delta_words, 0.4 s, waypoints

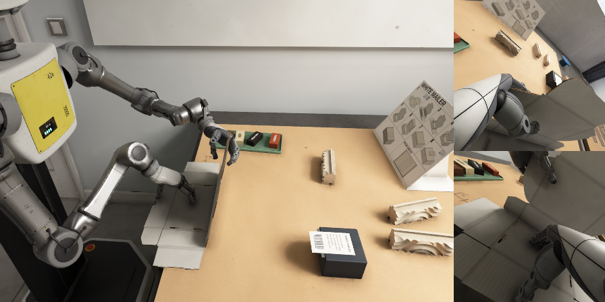R -201 785 869, -1 100 10, 100 2 -9, 104, tips 9 -10 133, 25 112 135, 6 113 135, -11 114 132. L -23 651 915, 0 33 -94, -91 -38 -14, 43, tips 14 -21 134, 25 -80 135, 6 -81 135, -12 -81 131. Base. Camera 805, -1 56 83, 100 2 0

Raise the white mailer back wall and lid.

R left 1 down 6 tipleft 2t500501500i500500500m501495503r500500500 L right 49 down 15 away 41 tipnear 1 ccw 8 tipleft 14 close 1t500500500i500500500m500500500r500500500 B500500500
